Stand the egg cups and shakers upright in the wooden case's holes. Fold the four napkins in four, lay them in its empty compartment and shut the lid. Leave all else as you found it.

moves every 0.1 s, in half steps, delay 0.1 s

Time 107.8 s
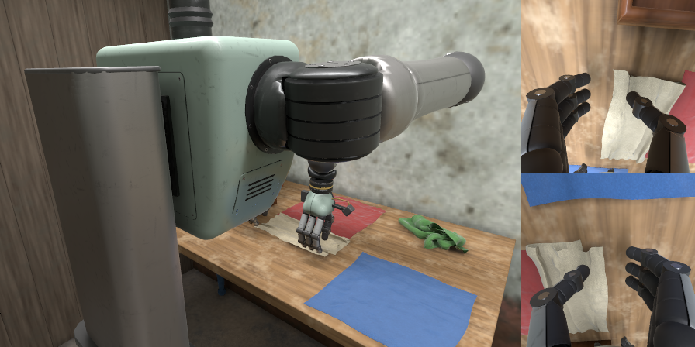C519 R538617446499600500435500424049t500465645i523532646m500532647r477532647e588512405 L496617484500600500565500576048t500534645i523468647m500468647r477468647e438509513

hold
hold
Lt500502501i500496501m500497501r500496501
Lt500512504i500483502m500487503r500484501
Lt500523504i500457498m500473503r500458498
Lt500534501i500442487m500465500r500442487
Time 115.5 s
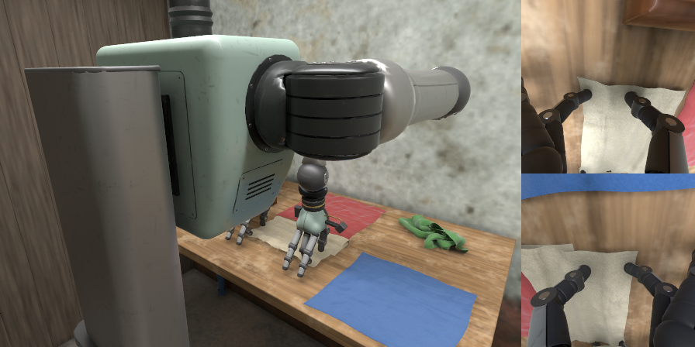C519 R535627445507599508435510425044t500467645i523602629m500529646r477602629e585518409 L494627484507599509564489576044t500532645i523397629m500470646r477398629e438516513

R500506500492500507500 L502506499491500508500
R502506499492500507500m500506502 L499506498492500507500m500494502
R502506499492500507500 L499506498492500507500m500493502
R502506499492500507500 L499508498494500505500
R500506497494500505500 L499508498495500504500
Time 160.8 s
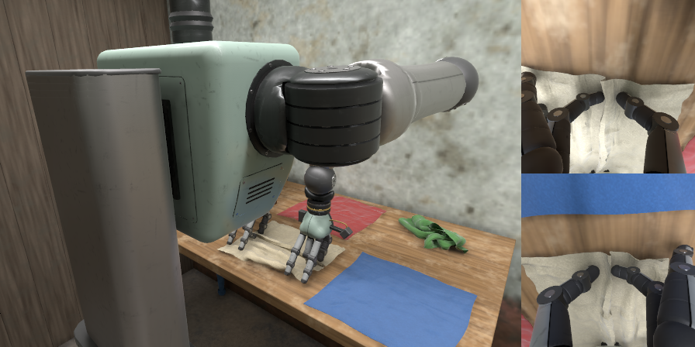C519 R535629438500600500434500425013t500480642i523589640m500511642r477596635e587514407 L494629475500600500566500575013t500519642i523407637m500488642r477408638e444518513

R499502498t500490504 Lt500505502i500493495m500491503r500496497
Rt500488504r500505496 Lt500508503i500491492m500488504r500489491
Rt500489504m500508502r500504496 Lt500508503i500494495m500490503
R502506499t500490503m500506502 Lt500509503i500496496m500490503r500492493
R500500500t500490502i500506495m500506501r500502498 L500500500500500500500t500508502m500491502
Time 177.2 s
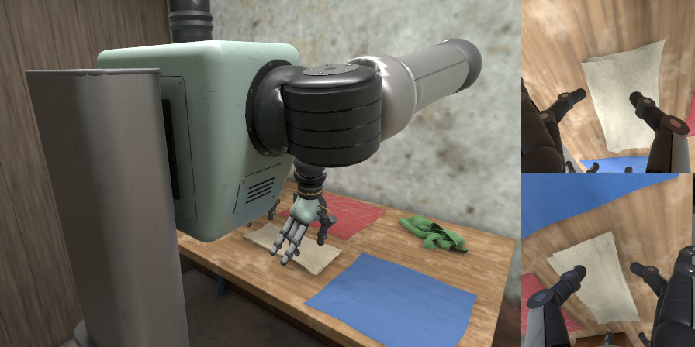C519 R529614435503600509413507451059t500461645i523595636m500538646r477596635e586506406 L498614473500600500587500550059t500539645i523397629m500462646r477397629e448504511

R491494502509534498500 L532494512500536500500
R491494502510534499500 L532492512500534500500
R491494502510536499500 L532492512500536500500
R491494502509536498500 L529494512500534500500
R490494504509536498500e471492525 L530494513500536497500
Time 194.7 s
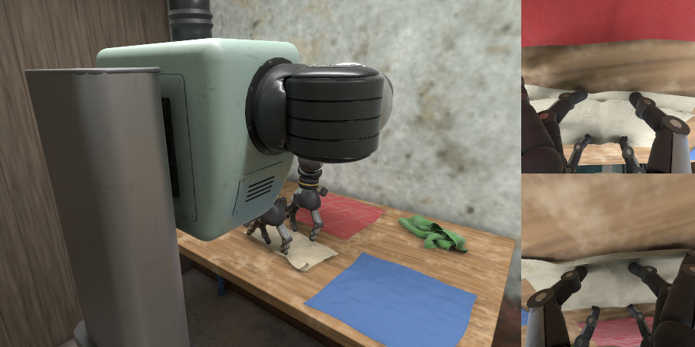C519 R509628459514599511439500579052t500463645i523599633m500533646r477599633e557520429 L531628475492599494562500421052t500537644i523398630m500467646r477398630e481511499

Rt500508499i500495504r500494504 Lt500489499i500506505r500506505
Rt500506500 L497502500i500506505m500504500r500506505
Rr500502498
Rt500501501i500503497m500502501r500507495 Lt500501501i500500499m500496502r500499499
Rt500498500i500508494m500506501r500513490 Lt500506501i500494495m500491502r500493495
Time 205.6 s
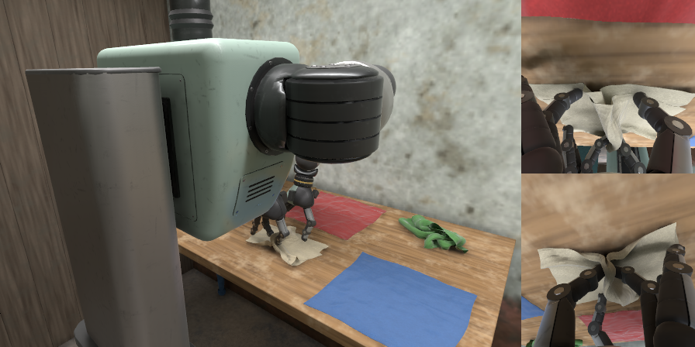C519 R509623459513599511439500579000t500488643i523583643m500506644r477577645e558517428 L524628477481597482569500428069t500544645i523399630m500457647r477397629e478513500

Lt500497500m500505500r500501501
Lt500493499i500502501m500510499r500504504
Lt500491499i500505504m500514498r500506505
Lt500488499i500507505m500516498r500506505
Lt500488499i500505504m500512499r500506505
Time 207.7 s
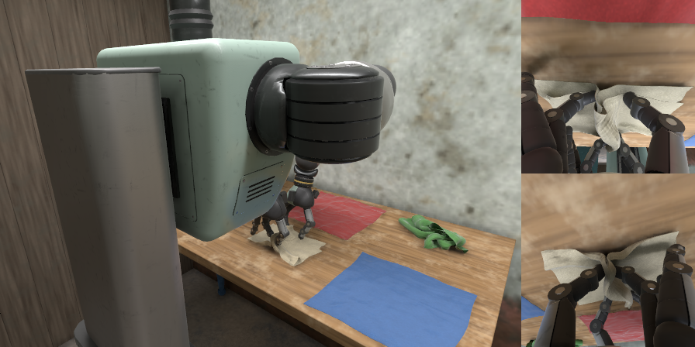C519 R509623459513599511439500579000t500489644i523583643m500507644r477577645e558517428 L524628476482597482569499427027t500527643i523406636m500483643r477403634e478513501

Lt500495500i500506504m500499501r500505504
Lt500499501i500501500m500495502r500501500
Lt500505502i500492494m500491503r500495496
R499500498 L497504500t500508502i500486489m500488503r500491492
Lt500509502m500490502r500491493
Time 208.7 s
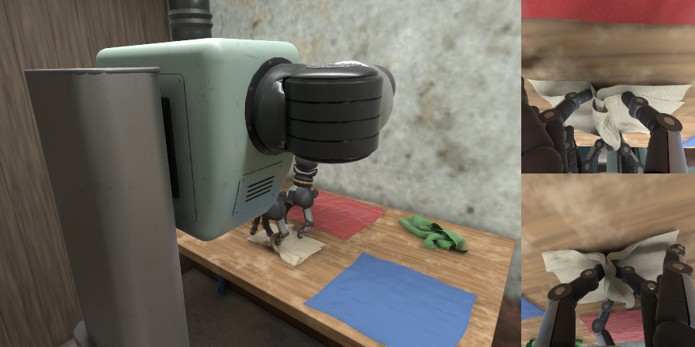C519 R509623459513598511439500579000t500489644i523583643m500507644r477577645e558517428 L523628477482597482569500428039t500528644i523398629m500471646r477400632e478513501

Lt500495499i500504504m500509498r500502502
Li500506505r500506505
L497506497i500506505r500508506
Li500506505m500501500
Lt500498501i500506505m500499501r500504503
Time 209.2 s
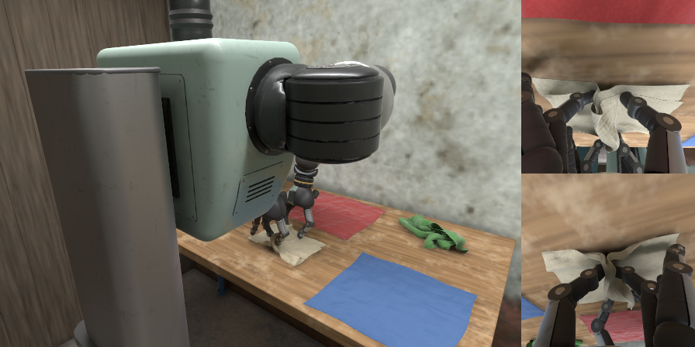C519 R509623459513599511439500579000t500489644i523583643m500507644r477577645e558517428 L524628477482597482569499427028t500525644i523404634m500480645r477405636e478513501

Lt500499501i500503502m500498501r500504502
Li500498498m500498501r500501501
Lr500499499
Lt500500501i500495496m500498501r500495497
Li500489491m500499501r500490492
Lt500499500m500502500
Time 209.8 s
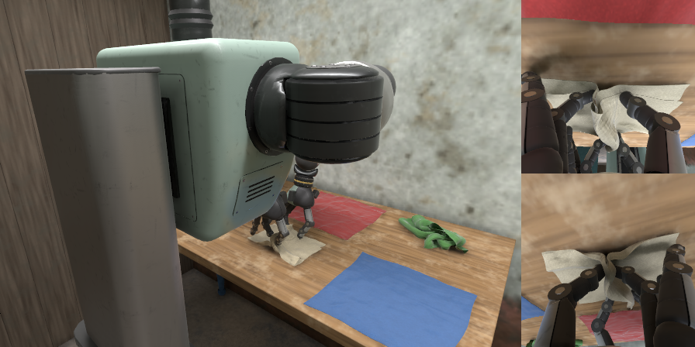C519 R509623459513599511439500579000t500489644i523583643m500507644r477577645e558517428 L524628477482597482569499427029t500525644i523408638m500478646r477406636e478513501

Lt500495499i500493494m500507498r500497497
Lt500493498i500501501m500510497r500503503
Lt500492498i500505504m500511497r500505504
Lt500489497i500505504m500513496r500505504
Lt500489497i500505504m500512496r500505504
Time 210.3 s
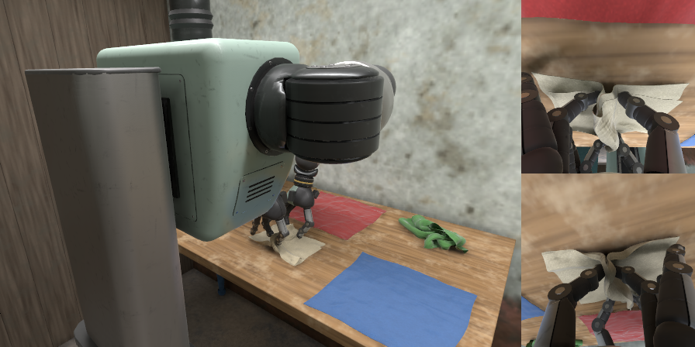C519 R509623459513599511439500579000t500489644i523583643m500507644r477577645e558517428 L524628476482597482569499427017t500521643i523404635m500487643r477404635e478513501

Lt500490498i500504503m500510497r500505503
Li500504502m500505499
L497498497t500496500i500503502m500502500r500503502
L496494498t500496500i500502501m500502500r500506503
L499492498i500504503m500502500r500506504
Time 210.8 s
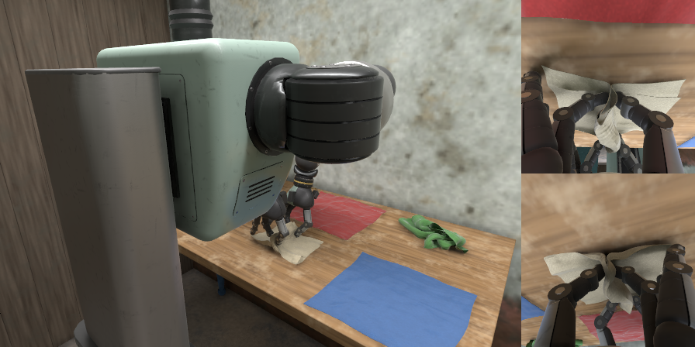C519 R509623459513599511439500579000t500489644i523583643m500507644r477577645e558517428 L524629477481597482569500427001t500514642i523411640m500495642r477411639e478513500

L500488497t500500501i500503502m500498502r500504502
L500486497t500501501i500500499m500496502
L499488498i500494496m500497502r500497498
L499492498t500500501i500491494r500496497
Lr500495497
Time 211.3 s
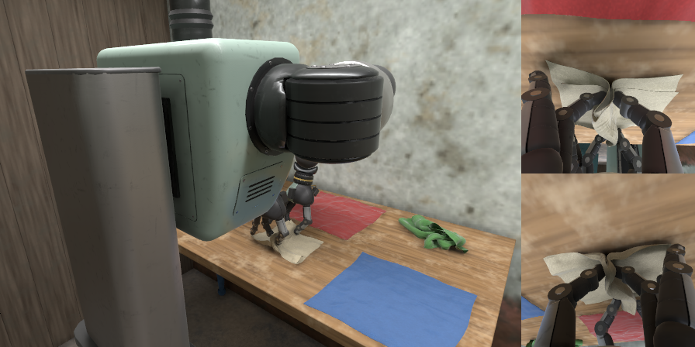C519 R509623459513599511439500579000t500489644i523583643m500507644r477577645e558517428 L523626477481597482569500428005t500514643i523414642m500491644r477416642e478511501

Li500494496
Lt500498499m500503499r500497498
Lt500494498i500500499m500508497r500501500
Lt500493497i500502501m500510496r500505503
Lt500493498i500503502m500509497r500507504
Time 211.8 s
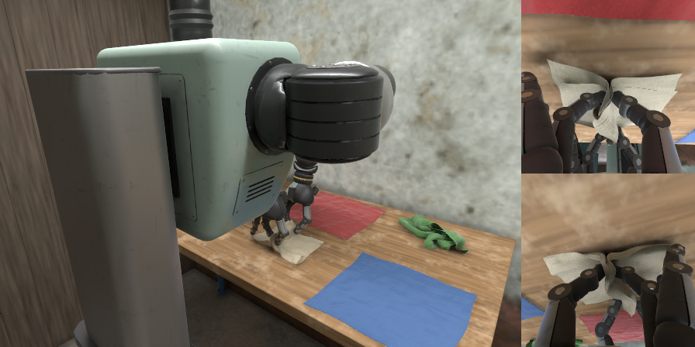C519 R509623459513599511439500579000t500489644i523583643m500507644r477577645e558517428 L523625477481597482569500428002t500512643i523407637m500493644r477411639e478511501

Li500501501r500507504
Lr500506503
Lt500493497i500499499m500510496r500505502
L499498498t500492497
R499494498502498499500 L500494497r500502501
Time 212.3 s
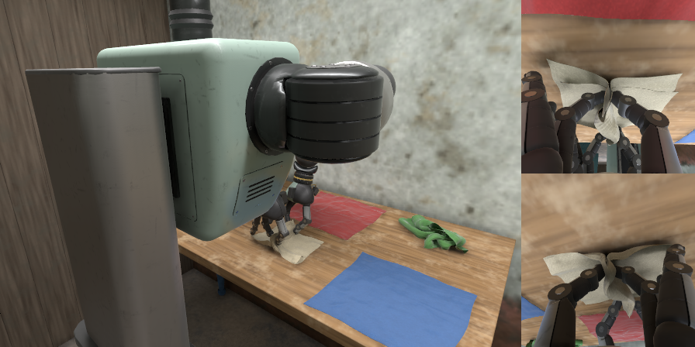C519 R509623459513599511439500579000t500489644i523583643m500507644r477577645e558517428 L523626477481597482569500428001t500512644i523411640m500493645r477419644e478511501

R499490498502494499500 L500490497500498500500i500503501
R500486497502492499500 L500484497500496500500i500504502
R500484497502490499500 L499480498502494499500i500505503
R499484498502490499500 L500478497502494499500i500506503
R499484498502490499500e497482500 L500478497502494499500
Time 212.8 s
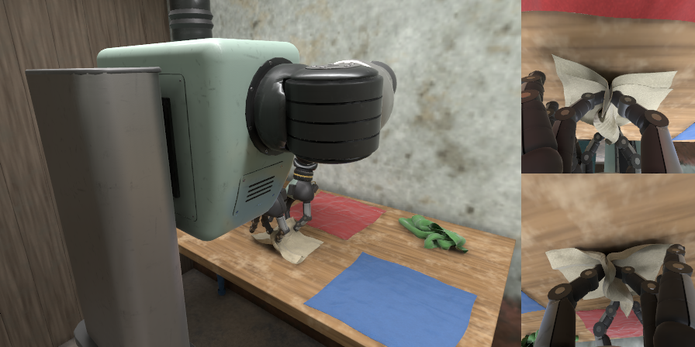C519 R509621459514598513434499575000t500489644i523583643m500507644r477577645e558515428 L523623477482597482571500429001t500512644i523415642m500493645r477422645e476509501

R500482497502490499500 L499478498500494500500i500503501
R500482497502490499500 L499478498500494500500i500503501
R499482498502490499500 L500478497
R499484498502490499500 L500480497500496500500
R499486498500490500500 L500484497500496500500
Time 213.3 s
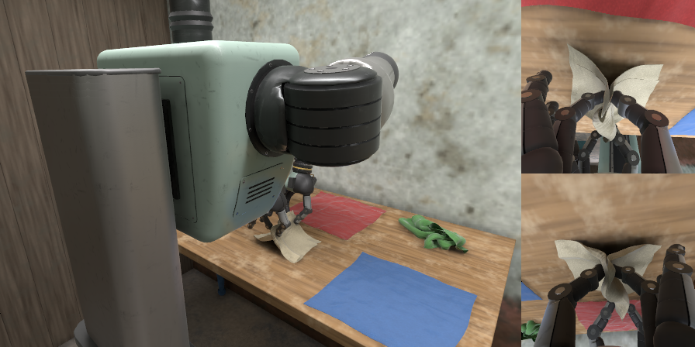C519 R509616459514598515428499569000t500489644i523583643m500507644r477577645e559510428 L523617477484597482574500433001t500511644i523422645m500493645r477422645e474506502

R499490498500494500500 L500488497500496500500
hold
R500498497 L499498498
hold
hold
R500492500502500499500 L499492498502500499500
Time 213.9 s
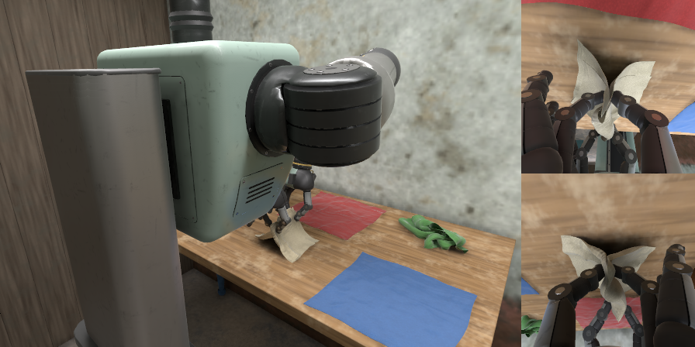C519 R509614459513598516424500565000t500489644i523583643m500507644r477577645e559509427 L524614477484597481576500435001t500511644i523422645m500493645r477422645e473505503

R500482500 L500482500
R498468501502500499500 L501468502503500497500
R498458501503500497500 L501458502503500497500
R500450503e492448494 L501448504505500496500
R500446506503500497500e485434492 L500444506505500496500
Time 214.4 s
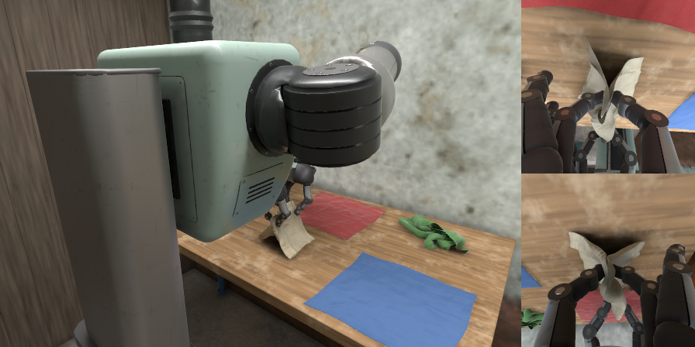C519 R509608460514597517424499565000t500489644i523583643m500507644r477577645e559505427 L524608477486597483576500435001t500511644i523422645m500493645r477422645e470501503

R501446510502500496500e485442492 L501446510505500496500
R499450514502500496500 L502448517505500496500
R500456527503500497500 L501454526504500499500
R500462537505500496500e480464496 L500462534504500499500e486470496
R500470543505500496500e470458497 L500470543503500497500e485476498
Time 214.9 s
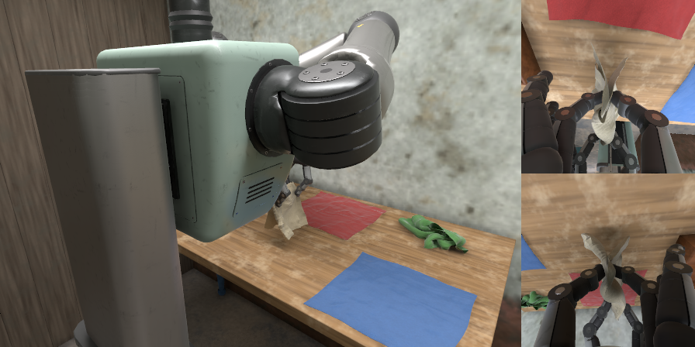C519 R509594464517597520424500565000t500489644i523583643m500507644r477577645e556492425 L524594482489599487576500435001t500511644i523422645m500493645r477422645e465492503

R498474547e472468498 L499474548503500497500
R499476548503500497500 L498476549505500496500
R501478547506500498500 L499478548
R500478545506498498500 L501478547503500497500
R500480540503498497500 L502480538503500497500
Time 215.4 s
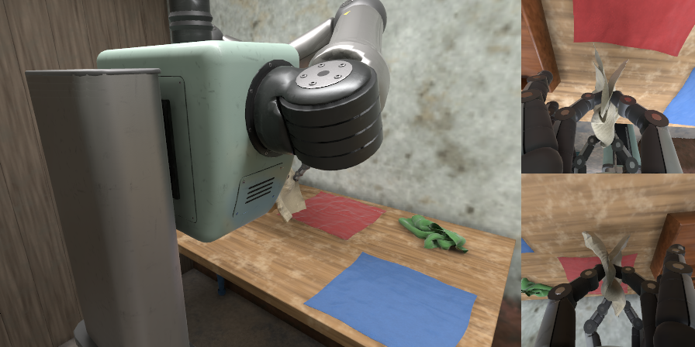C519 R509587477520595523424500565000t500489644i523583643m500507644r477577645e549485425 L524588495492599490576500435001t500511644i523422645m500493645r477422645e461487503

R501484528503500497500 L500484527504500499500
R499492517 L499490517
R500496506 L500496506
L500498500502500499500
L500498497
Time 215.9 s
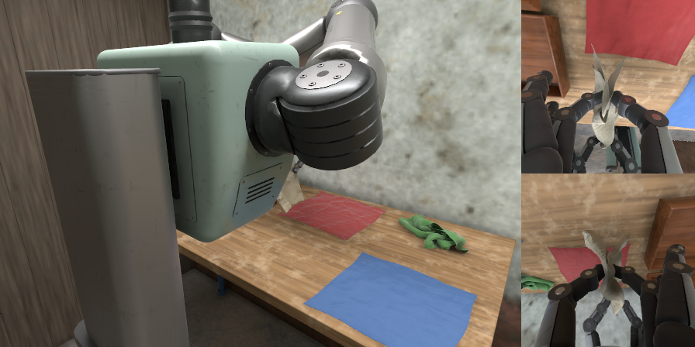C519 R509584485521595525424500565000t500489644i523583643m500507644r477577645e545484426 L524584503493599492576500435001t500511644i523422645m500493645r477422645e460485502

hold
hold
hold
hold
hold
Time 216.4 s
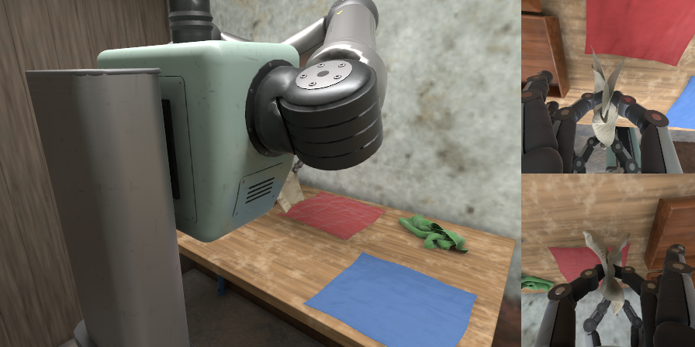C519 R509584484521595525424500565000t500489644i523583643m500507644r477577645e545484426 L524584503493599492576500435001t500511644i523422645m500493645r477422645e459485503

hold
hold
hold
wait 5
B500503500
B500511500
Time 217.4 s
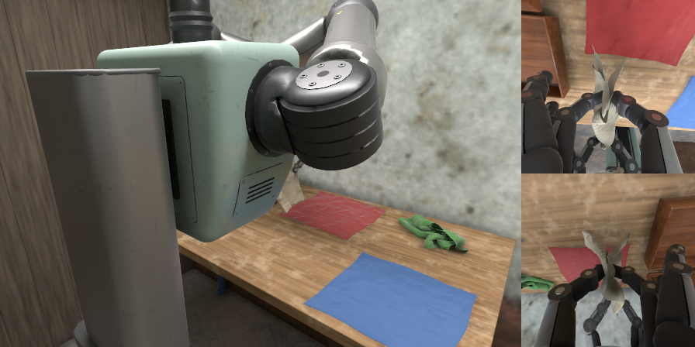C519 R509584484521595525424500565000t500489644i523583643m500507644r477577645e545484426 L524584503493599492576500435001t500511644i523422645m500493645r477422645e459485503

B500523500
B500533500
B500541501
L496500501 B500550501
B500555500
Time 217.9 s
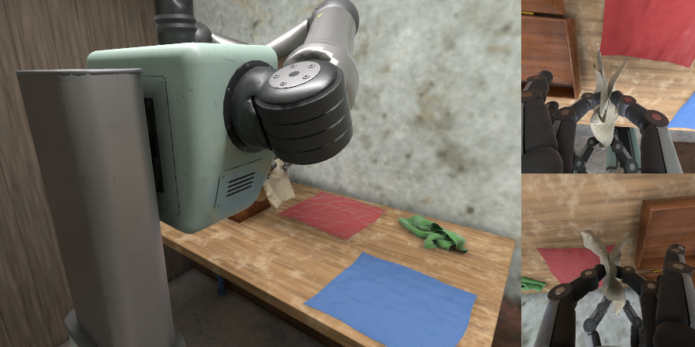C519 R499584493521595525424500565000t500489644i523583643m500507644r477577645e535484435 L514584511493599493576500435001t500511644i523422645m500493645r477422645e449485511

B500558500
B500560501
B500560501
B500560501
B500555500
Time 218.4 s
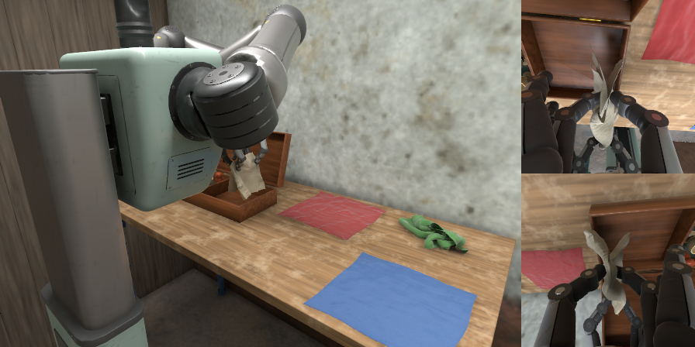C519 R475584514521595525424500565000t500489644i523583643m500507644r477577645e511484456 L490584532493599492576500435001t500511644i523422645m500493645r477422645e425485532

B500549501
B500541501
B499534500
B499524500
B500514500
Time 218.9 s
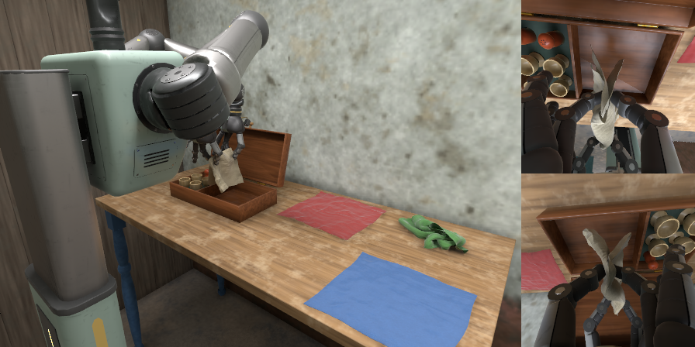C519 R455584531521595525424500565000t500489644i523583643m500507644r477577645e492484472 L470584549493599492576500435001t500511644i523422645m500493645r477422645e406485548

hold
hold
hold
hold
hold
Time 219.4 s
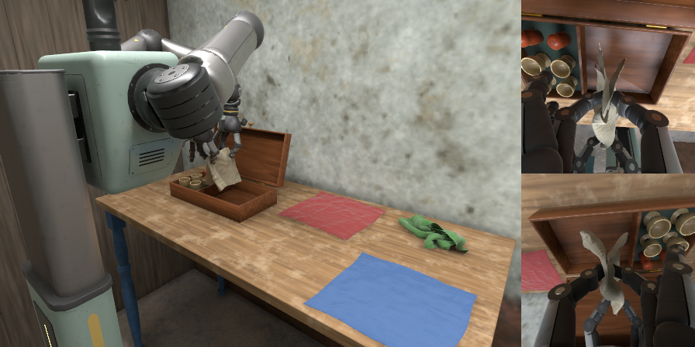C519 R453584533521595525424500565000t500489644i523583643m500507644r477577645e489484474 L468584551493599492576500435001t500511644i523422645m500493645r477422645e403485551

hold
hold
hold
hold
hold
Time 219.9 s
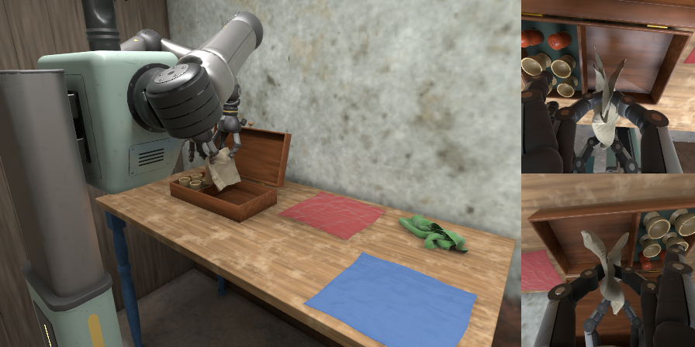C519 R453584533521595525424500565000t500489644i523583643m500507644r477577645e489484474 L468584551493599492576500435001t500511644i523422645m500493645r477422645e403485551

hold
hold
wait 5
R504504502502500499500 L504504502502500499500
R508512506504500499500 L508510506504500499500
R512520514507500499500 L512518514509500498500
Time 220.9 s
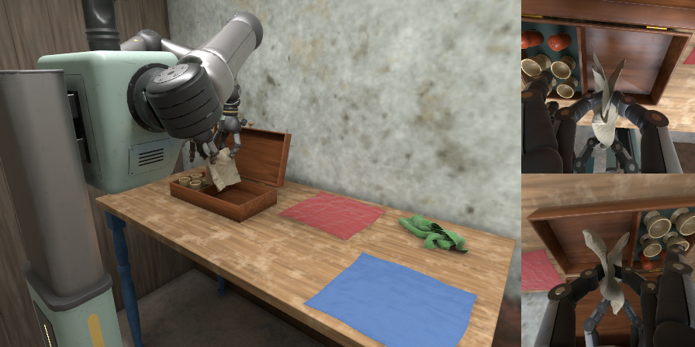C519 R453585533521594526424500565000t500489644i523583643m500507644r477577645e489484474 L468585552494600493576500435001t500511644i523422645m500493645r477422645e403486551

R516524518509500498500 L514524517510502497500
R512524516509498498500 L513524515510502499500
R507522515508498501500 L507522515511500501500
R505518512510496505500 L502516509511500504500
R500512506509494508500 L498510504509500508500
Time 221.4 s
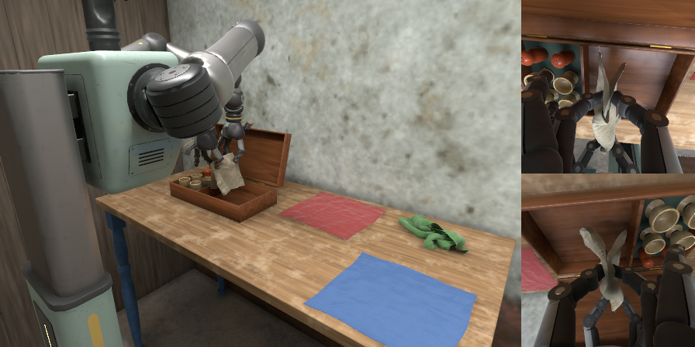C519 R456591539521592533423495564000t500489644i523583643m500507644r477577645e490488476 L471591557494600502576506435001t500511644i523422645m500493645r477422645e407488550

R497508503509494511500 L497506503509500511500
R494506502509494511500 L495506504510500512500
R494508502509494511500 L493508504510500512500
R493508504509494511500 L493508504511502509500
R493508504509494511500 L493508504511502509500
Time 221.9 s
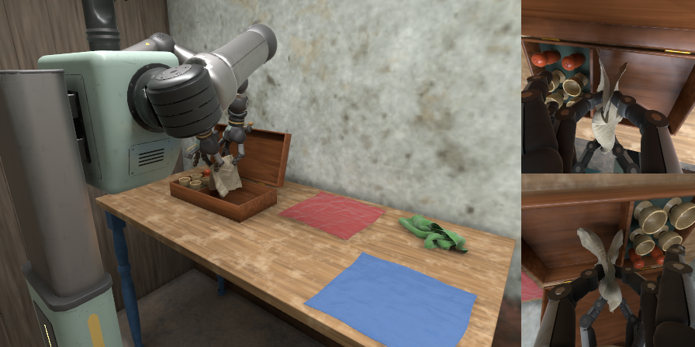C519 R455594540512591540421484559000t500489644i523583643m500507644r477577645e498491474 L470594558485598510575518436001t500511644i523422645m500493645r477422645e415489547

R493508504509494511500 L491508502509500511500
R494508502509496511500 L494508502509500511500
R497508503509496511500e522508492 L496508501509500511500m500511495
R494512500508494509500e523510490 L497510500509500511500
R499512498508494509500 L500512497509500511500
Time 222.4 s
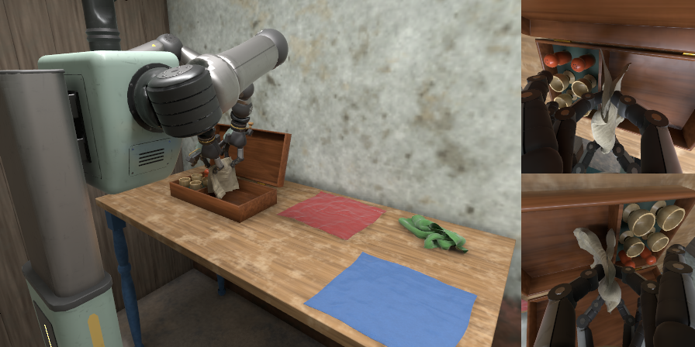C519 R453597542500587549420471553000t500489644i523583643m500507644r477577645e505494472 L468596560475595519572531438001t500511644i523422645m500493645r477422645e422490544

R503514495507496508500 L503514495507500508500
R508512491504498505500 L506514492504500505500
R505508493 L503506495
L499502496
hold
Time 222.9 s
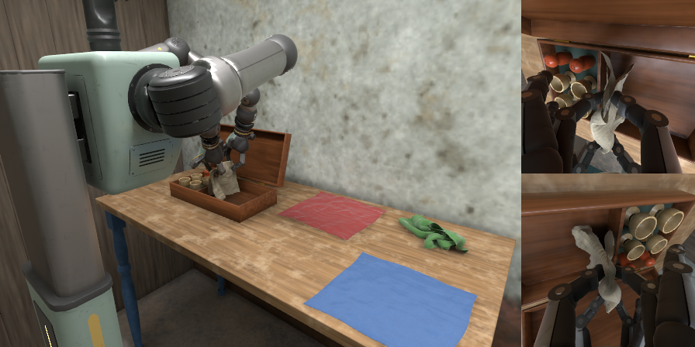C519 R454600541495585552420466549000t500489644i523583643m500507644r477577645e510498470 L469599559471593523570537439001t500511644i523422645m500493645r477422645e428493540

hold
hold
hold
hold
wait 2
R491498502 L494498502501500502500
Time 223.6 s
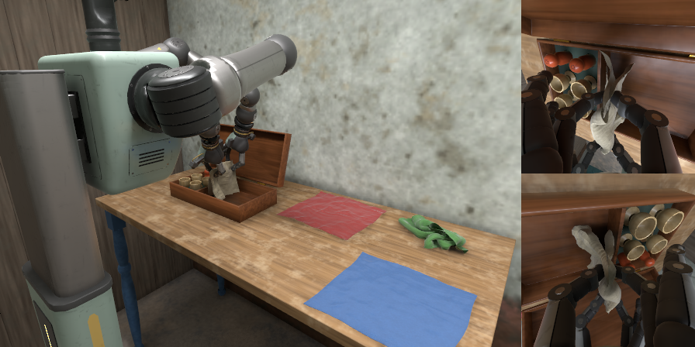C519 R454600541495585552420466549000t500489644i523583643m500507644r477577645e510498470 L469600559471593523570537439001t500511644i523422645m500493645r477422645e428493540

R485496507501500502500 L487496509
R482496513503498503500 L481496514503500503500
R477496517 L476496515
R476496515504498502500 L478496514503500503500
R478498514 L478498514
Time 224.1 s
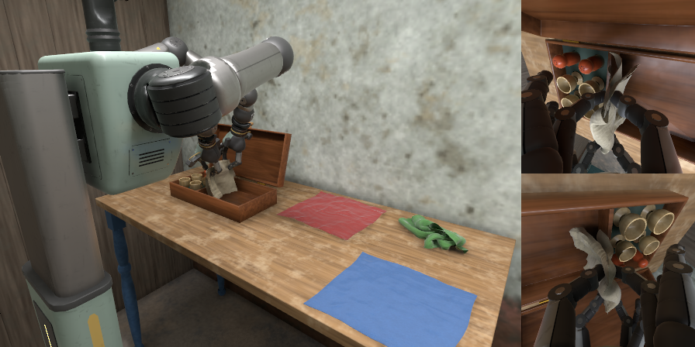C519 R449599545493585553420464548000t500489644i523583643m500507644r477577645e508499471 L465599563469592524569539440001t500511644i523422645m500493645r477422645e426493541

R485506510501500502500 L485506510
R493514504e491510508 L493512504
R505512493e498500501 L505512493
R515508484e510496494 L514508485
R521504479499500498500e516500491 L521504479500500497500
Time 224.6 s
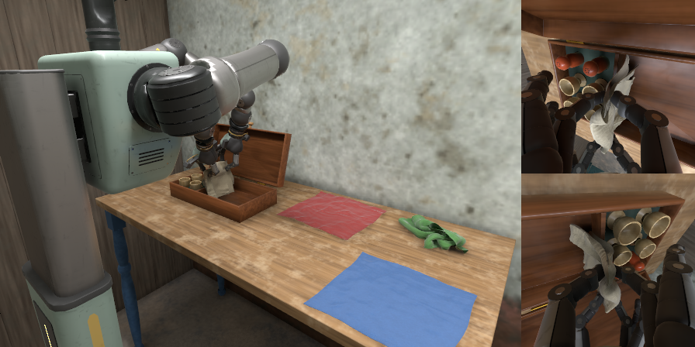C519 R447601546493584553420463548000t500489644i523583643m500507644r477577645e506501473 L463601564468592525569540440001t500511644i523422645m500493645r477422645e425494543

R523502478 L523500478
R521500479499502498500 L521500479499500498500
R521500479499502498500 L521502479497500497500
R521502479497502497500 L521502479
R523504480 L521504479499500498500
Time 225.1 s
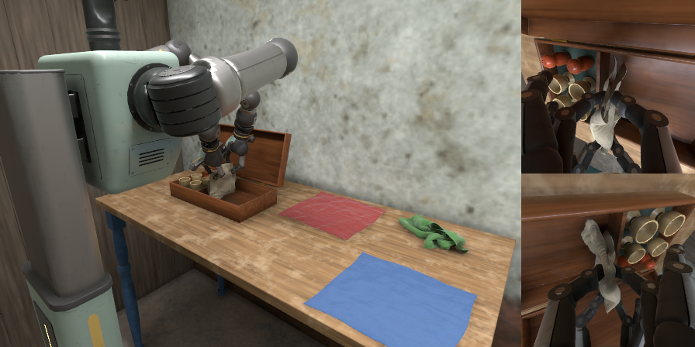C519 R454602541494585552420465549000t500489644i523583643m500507644r477577645e511500470 L469602559470593523570538439001t500511644i523422645m500493645r477422645e429495540

R520508480 L521506479499500498500
R520510480499500498500e513500491 L520510480499500498500
R517508483e506496495 L517508483499500498500
R512506487499502498500 L512506487
R506504492 L506502492
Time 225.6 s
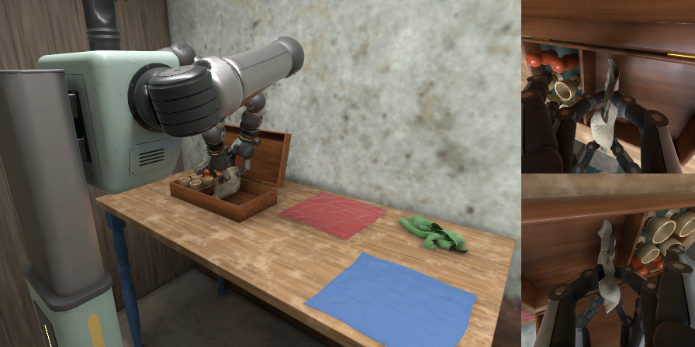C519 R459604536496586551420466550000t500489644i523583643m500507644r477577645e514499468 L474604554471593522570536439001t500511644i523422645m500493645r477422645e433497538

hold
L499500498
hold
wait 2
R503502495 L503502495499500498500
R509506489 L509506489
